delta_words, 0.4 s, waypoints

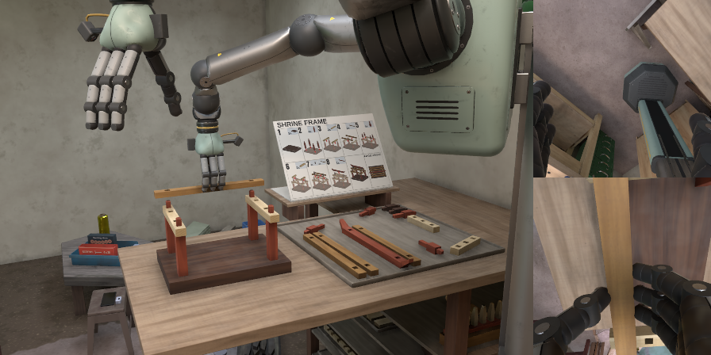R -166 344 1324, 0 100 -1, 34 -1 -94, 19, tips 0 -19 144, 23 17 146, 0 17 146, -23 17 146. L -182 74 712, 0 100 0, 46 0 89, 126, tips 0 76 145, 23 -74 147, 0 -74 147, -23 -74 147. Base. Camera 559, -1 24 97, 100 3 0

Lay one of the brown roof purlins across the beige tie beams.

R left 1 down 8 away 1 tipaway 0 close 15t500518493i500489496m500490497r500489496 L away 1 tipaway 0 B500500500
